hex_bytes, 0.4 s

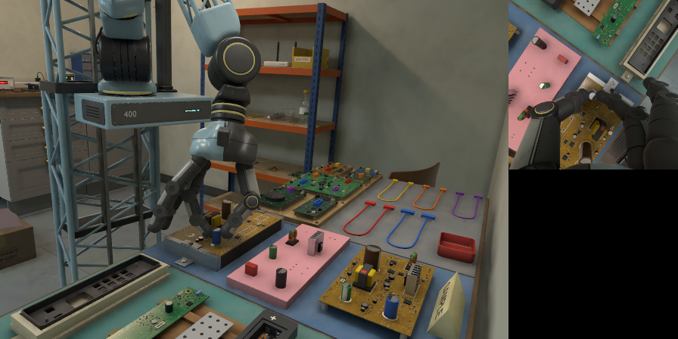R -52 255 574, -6 94 -34, -100 -5 3, 11, tips 0 -19 175, 30 95 176, 0 15 178, -30 95 176. Camera 315, 1 26 97, 100 -5 0

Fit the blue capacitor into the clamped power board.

7F77FF81A800800800FFF800800800800800800800800800800800800
